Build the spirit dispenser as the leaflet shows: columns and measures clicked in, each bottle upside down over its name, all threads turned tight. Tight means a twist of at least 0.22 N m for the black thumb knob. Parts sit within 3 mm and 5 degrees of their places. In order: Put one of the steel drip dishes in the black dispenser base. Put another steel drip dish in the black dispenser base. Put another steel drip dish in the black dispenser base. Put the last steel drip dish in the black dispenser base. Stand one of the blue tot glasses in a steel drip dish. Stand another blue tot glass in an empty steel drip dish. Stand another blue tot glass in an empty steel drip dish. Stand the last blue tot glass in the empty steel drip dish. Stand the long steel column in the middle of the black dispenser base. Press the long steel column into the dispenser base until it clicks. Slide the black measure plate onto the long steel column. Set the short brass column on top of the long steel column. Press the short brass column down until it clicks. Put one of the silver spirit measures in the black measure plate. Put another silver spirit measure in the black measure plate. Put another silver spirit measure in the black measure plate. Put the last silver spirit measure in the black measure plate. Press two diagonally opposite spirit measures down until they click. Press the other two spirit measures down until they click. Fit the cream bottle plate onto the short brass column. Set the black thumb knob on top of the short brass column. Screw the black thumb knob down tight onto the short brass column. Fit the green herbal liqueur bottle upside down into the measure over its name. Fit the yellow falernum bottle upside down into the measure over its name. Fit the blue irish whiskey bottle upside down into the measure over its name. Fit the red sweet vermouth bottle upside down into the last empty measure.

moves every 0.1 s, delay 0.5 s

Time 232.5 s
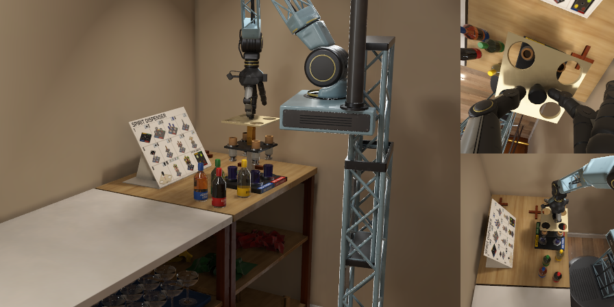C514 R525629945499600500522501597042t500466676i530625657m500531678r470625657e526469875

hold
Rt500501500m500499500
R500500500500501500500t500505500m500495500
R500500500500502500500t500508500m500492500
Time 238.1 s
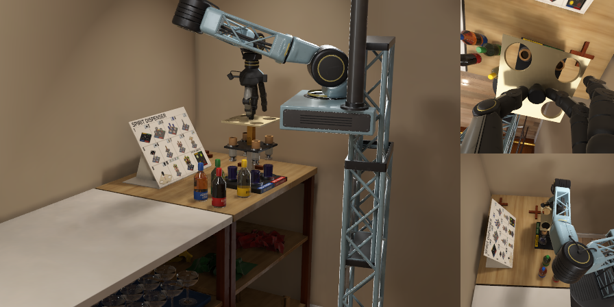C514 R526630946499600500534501594030t500471676i530596676m500525678r470594676e471529850

hold
hold
hold
R500499500500499500500t500509498i500499500m500485495
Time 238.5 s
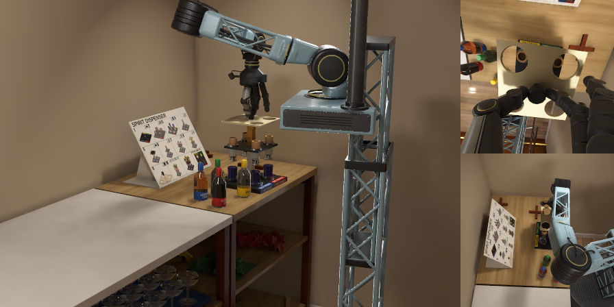C514 R526630946499600499547501588030t500471676i530596676m500525678r470594676e468537849

R500499500500498500500t500504499m500493498
R500499500499497500500t500499500i500501500m500500501
R500499500499495500500i500501500m500501500
R500499500500481501500t500499500
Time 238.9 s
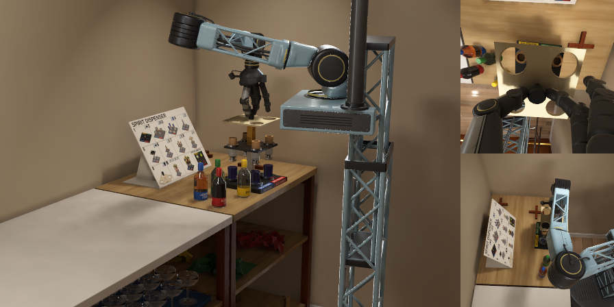C514 R526630946499600500549501587030t500472676i530596676m500525678r470594676e467543849

R500500499500467501500m500501499e502491500
R500500499500459500500t500498500m500502500
R500500500500458500500t500495500m500504500
R500499500501457500500t500496500e504488500
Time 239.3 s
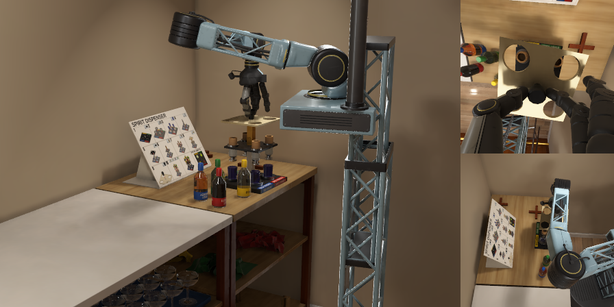C514 R526629946499600499545501589033t500470676i530597676m500527679r470594676e467542849

R501499501501457501500i500509495m500503500r500510495
R500500500500458500500i500516491r500517491e503490501
R500500500500458500500i500517490r500517491
R500500500500458500500i500515489r500516489e504489501
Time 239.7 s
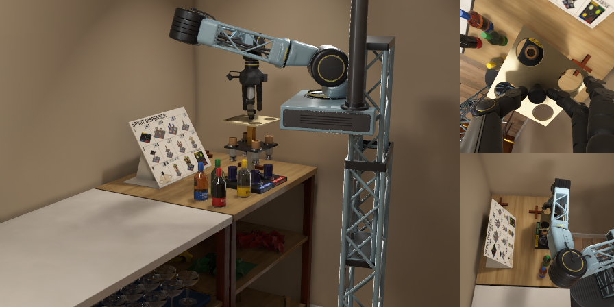C514 R526629946499600499501501600035t500469676i530596676m500528678r470594676e468539849

R500499500500458500500i500511491r500514489
R501500500500458500500i500510491r500512491
R500500500500458501500i500508494e505486503
R501500500500458500500r500504497
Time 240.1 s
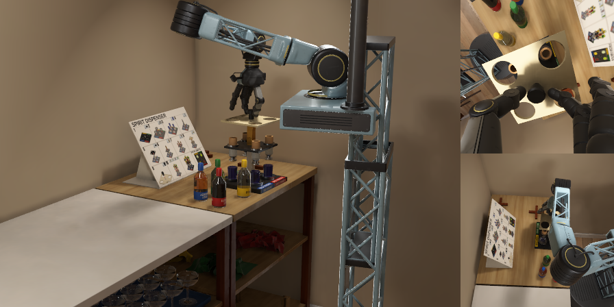C514 R526629946499600499443500582042t500466676i530607670m500531679r470606671e469533850

R500499501501457500500
R500500500501457500500e507485502
R500500500500456500500
R500500500500456500500e507486503
